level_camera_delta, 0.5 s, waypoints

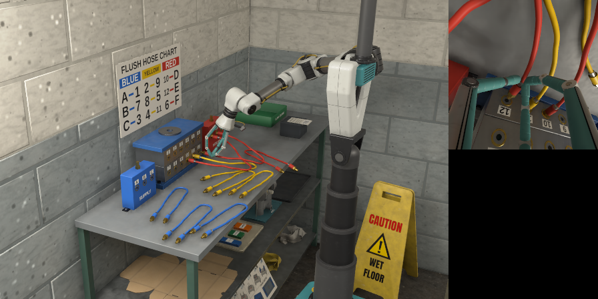R -51 973 2312, -38 93 4, -43 -14 -89, 3, tips 0 -11 198, 5 5 197, -2 6 196. Base. Camera 1027, 0 38 93, 100 -1 0

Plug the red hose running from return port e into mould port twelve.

R487502506500500500556t500537482i459475472m536474475 B500500500
